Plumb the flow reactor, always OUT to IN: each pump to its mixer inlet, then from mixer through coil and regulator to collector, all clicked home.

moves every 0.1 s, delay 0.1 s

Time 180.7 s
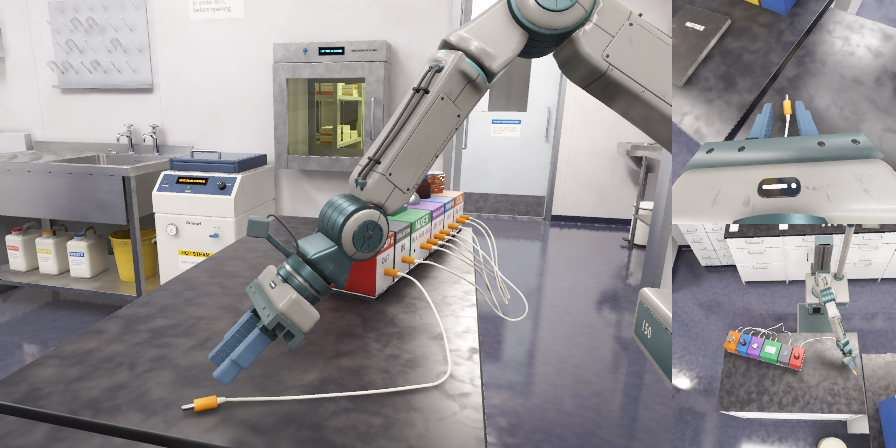C514 R463580380432568473464500593033e560475410

R495518500
R497515500
R498513500
R499508500
R500503500
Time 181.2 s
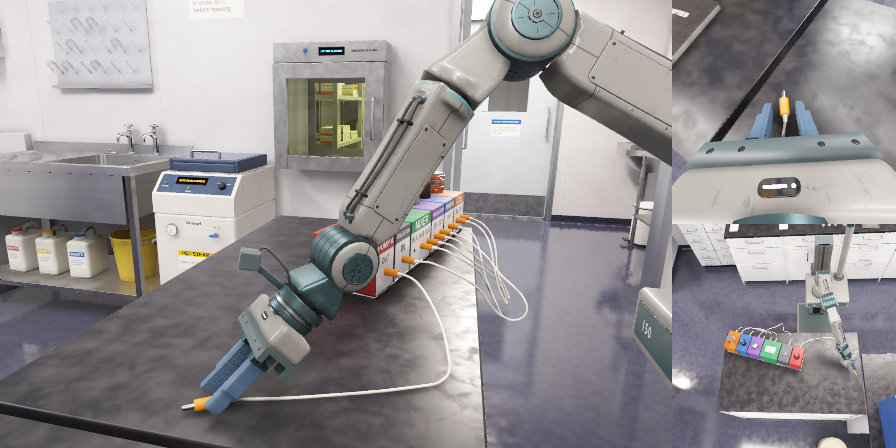C514 R461589380431568473464500593033e555481408

hold
hold
R500502500500500499468
hold
hold
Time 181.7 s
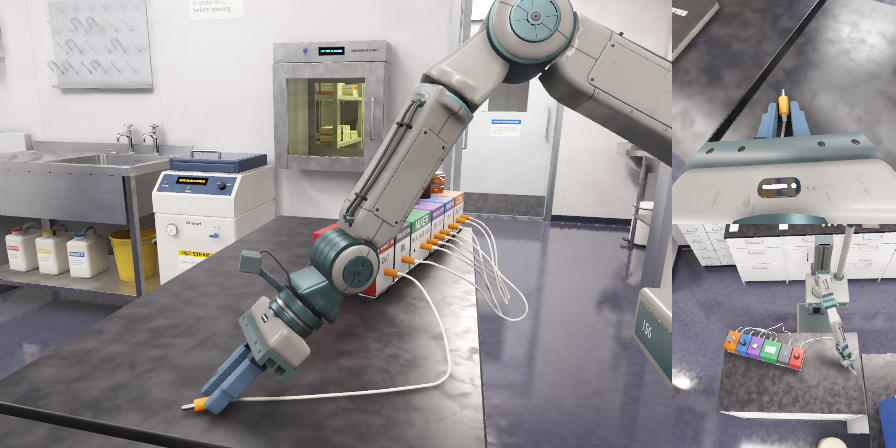C514 R461590380431568473464500593013e555482409

R500502499500500500500
R500498499
R501492500
R506482504500501500500
R514472512500503500500
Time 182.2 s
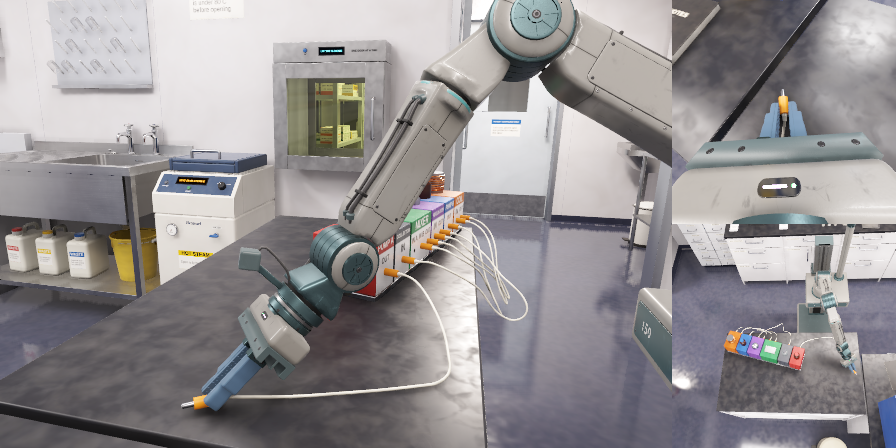C514 R461588380431568473464500593013e555481409

R523469521500505500500
R530470528500506499500
R536474533499507499500e532466505
R539477536499507499500e533468507
R540481537500507499500e533472509
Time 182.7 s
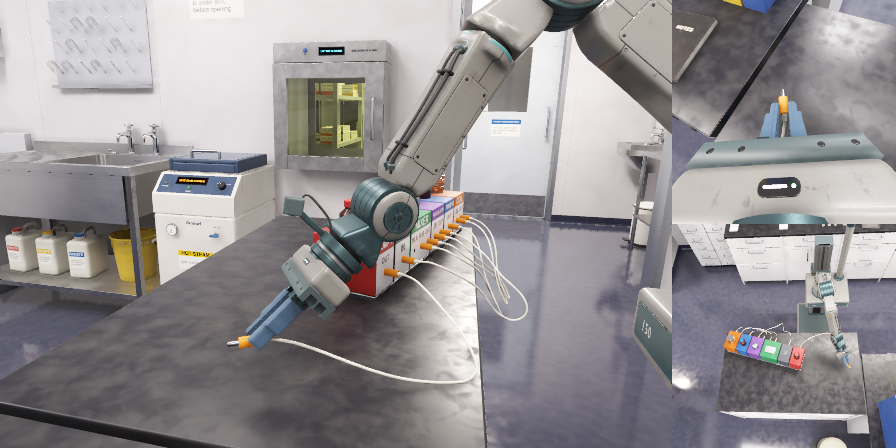C514 R475574392429568480473501596013e567466411

R540484537500507499500e532476511
R540487537500507499500e532479510
R541489538499507499500e531481510
R541492539500507499500e530484509
R541493539500507500500e529485507
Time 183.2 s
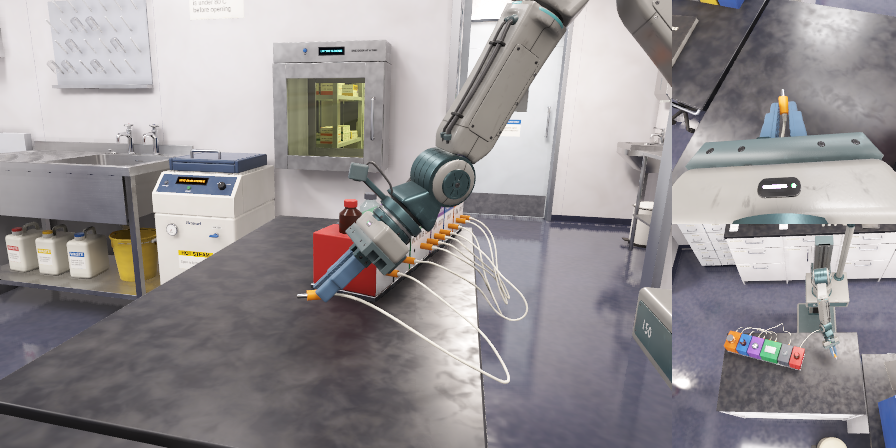C514 R496566411428569488485502599013e584453415

R541495539500508500500
R541496540500509500500
R540498541500510500500
R540500541500510500500
R539501541501510500500
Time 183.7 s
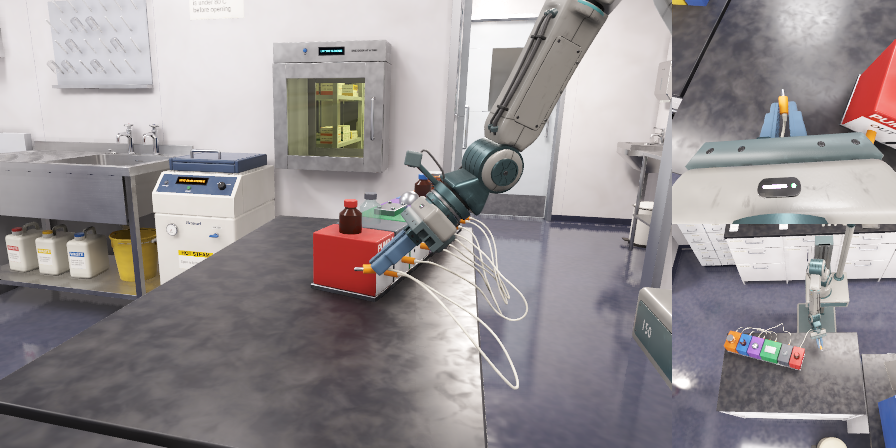C514 R516564431427569499500502600013e597447418

R538501542501511500500
R537502544501511500500
R536503545500512500500
R535504546500512500500
R533505546501512500500
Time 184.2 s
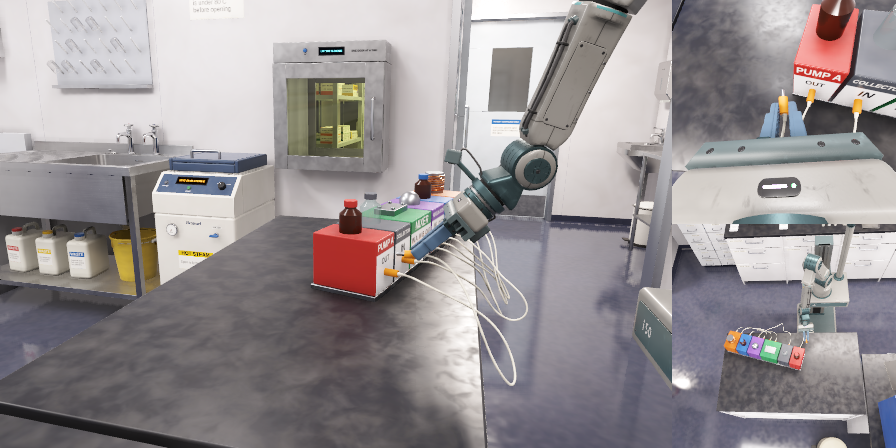C514 R535565452428568514520501598013e606445422

R532508547501512500500
R530510548501512500500
R529513548500512500500
R528515548500511500500
R523518545501510500500
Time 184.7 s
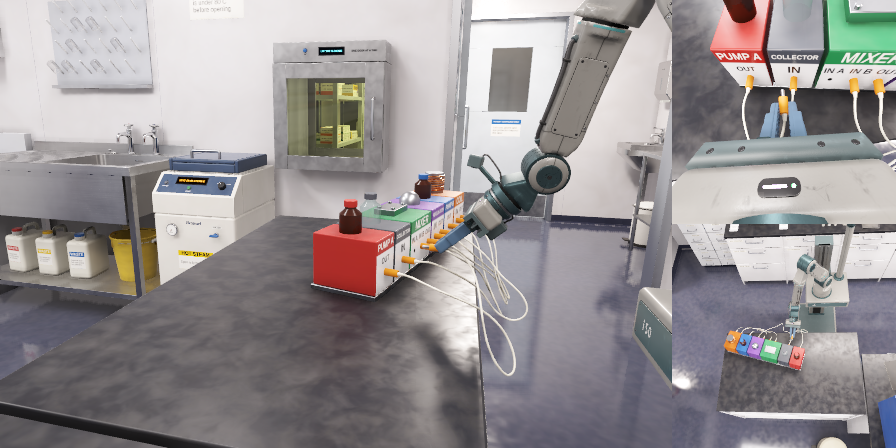C514 R550570476432568528539501592013e609448431

R517521542501508500500
R509520532500506500500
R502516521500504500500
R498510511
hold
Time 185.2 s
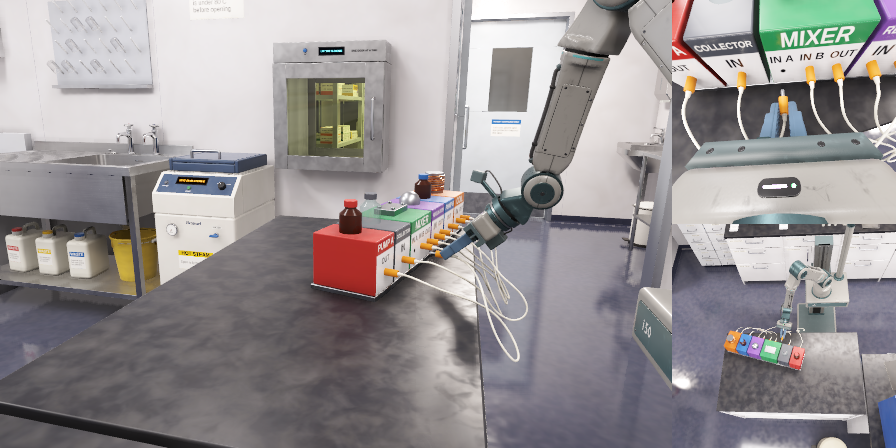C514 R556579492436568536549500587013e607456444

hold
hold
hold
hold
R494499503500501500500
R489498506
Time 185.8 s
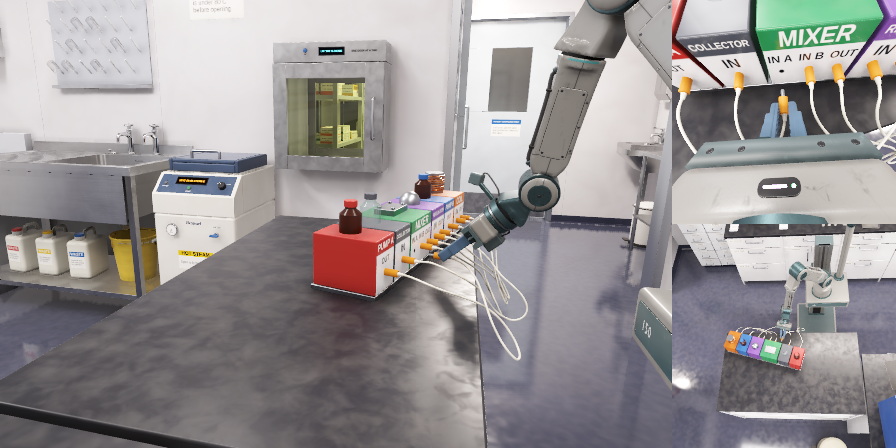C514 R556580493436568536549500587013e606457445

R485497508
R486498507
R488498506
R489499505500500501500
R490499506
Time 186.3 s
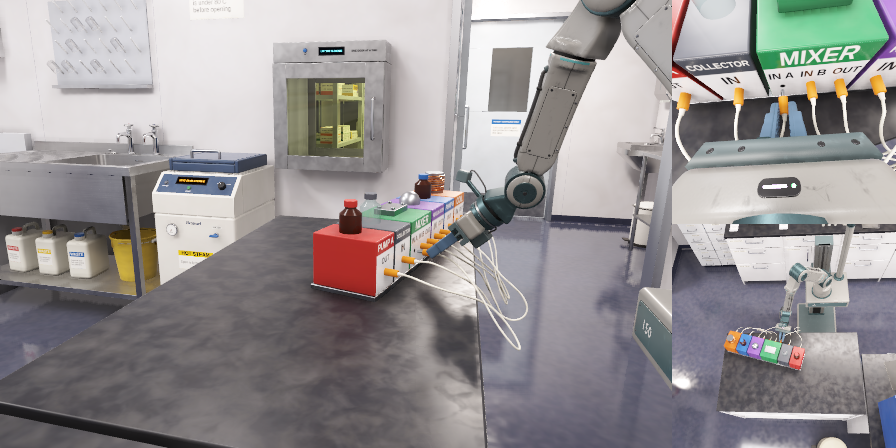C514 R550579496436568537550500587013e604458445

R492500505
R493499503
hold
R496500502501500501500
hold
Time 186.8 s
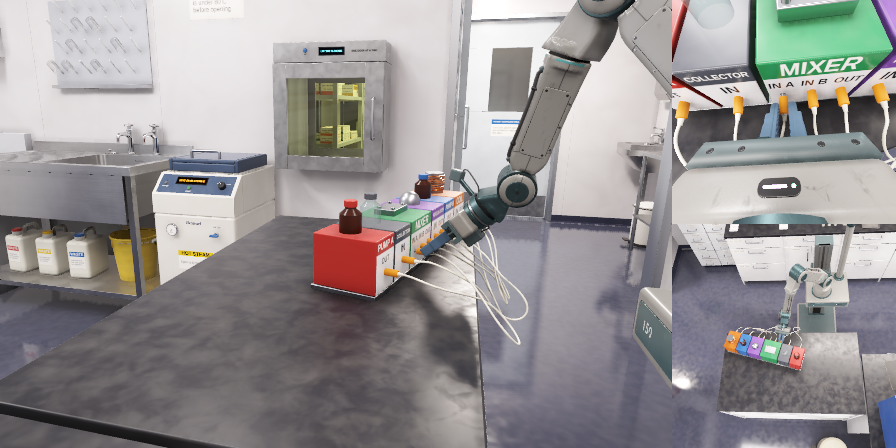C514 R547579498436568537550500587013e603459445

hold
hold
R492499504
R488499507501500502500
R484498509
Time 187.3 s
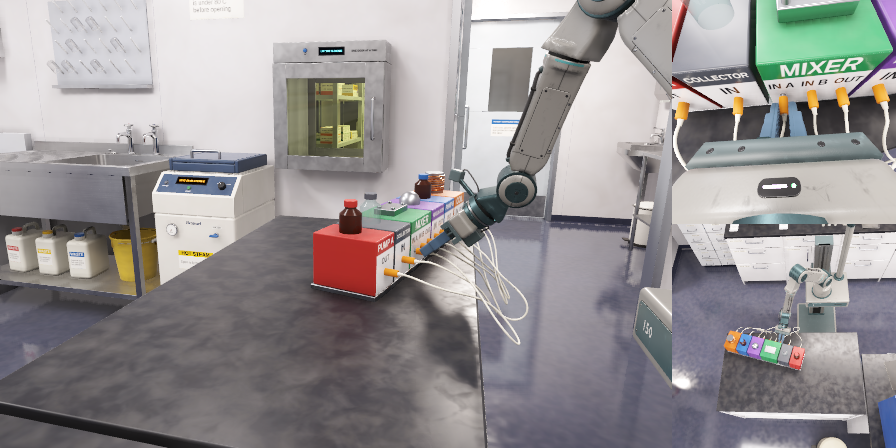C514 R547579498436568537550500586013e603459445

R481498510502500503500
R482498510
hold
hold
R494499504502499502500
R502500499501499501500
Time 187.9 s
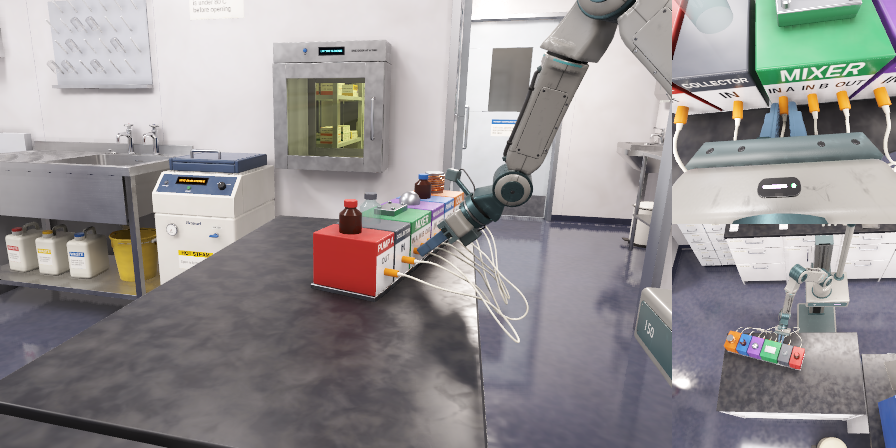C514 R546579498437568537550500586013e603460445

R503500498500500500500
R503500498500500500500
hold
hold
R502500498500500500514
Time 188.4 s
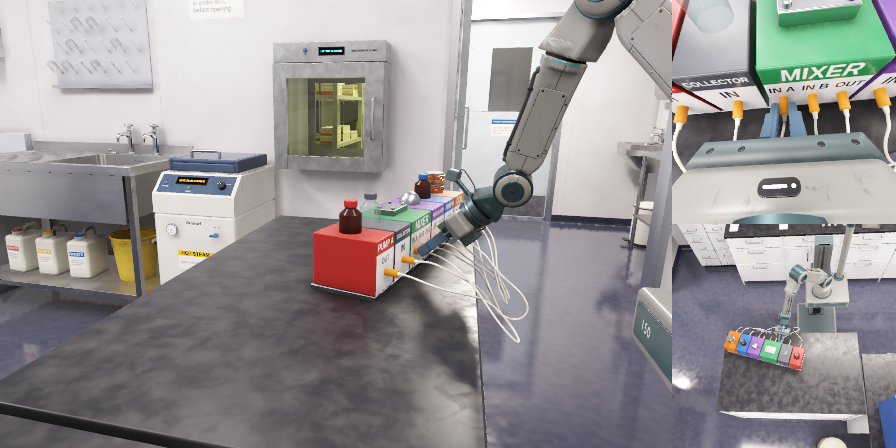C514 R546579498437568537550500587013e603459445

hold
R502500499
hold
R501500500
R504496498
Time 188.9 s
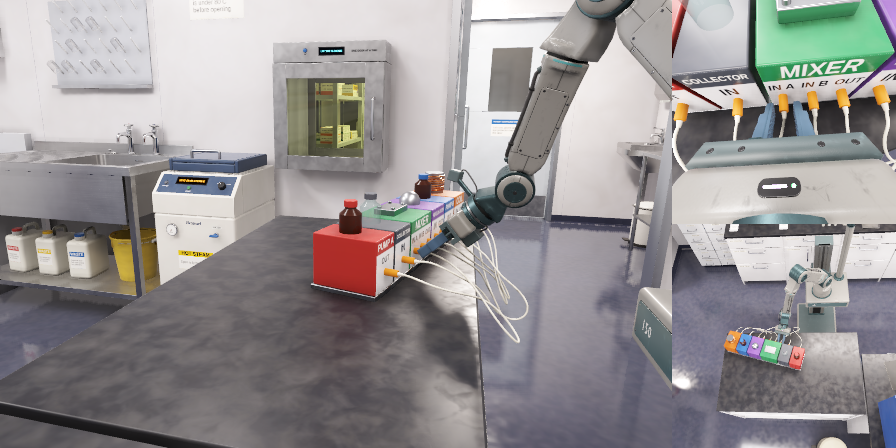C514 R547579498437568537550500586027e603459445

R508491495
R514482492
R517473490
R519463489
R519457489
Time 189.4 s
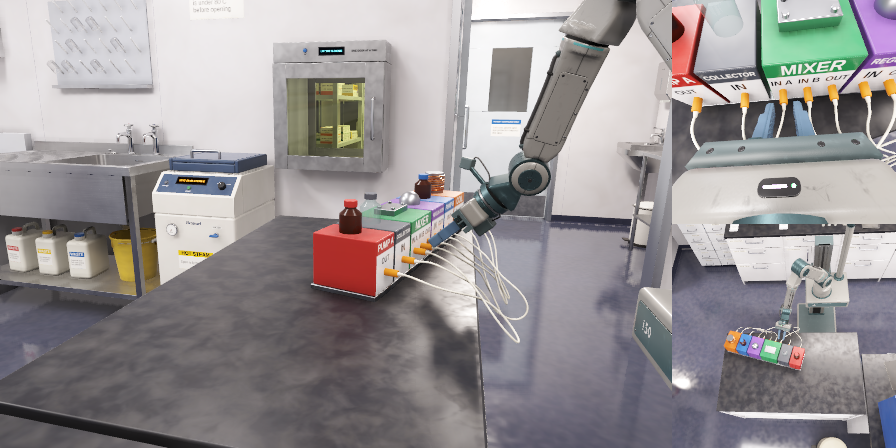C514 R553571495437568537550500586027e608454440

R517458491
R513463493
R508473495
R505481497
R502491499
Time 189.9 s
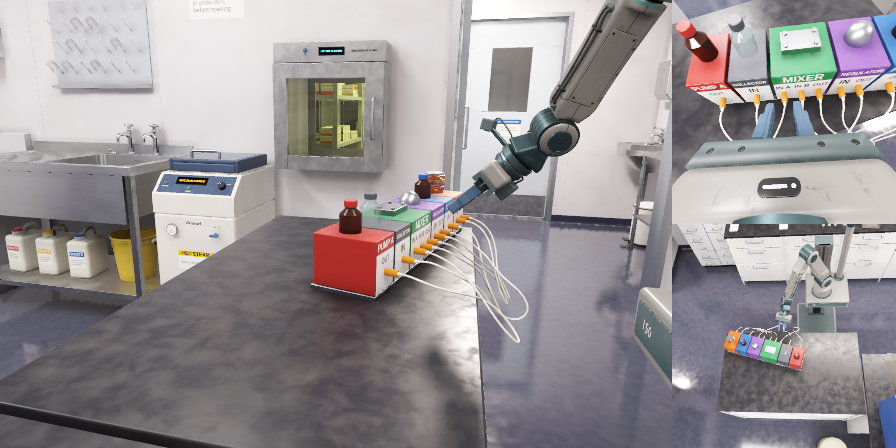C514 R559553491437568537550500586027e621442425

R501497500
hold
hold
hold
hold
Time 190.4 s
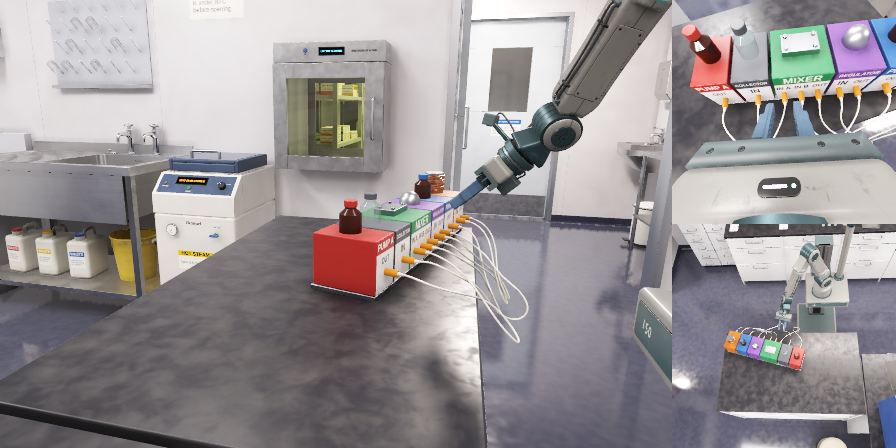C514 R560551490437568537550500586027e622441423

hold
hold
hold
hold
hold
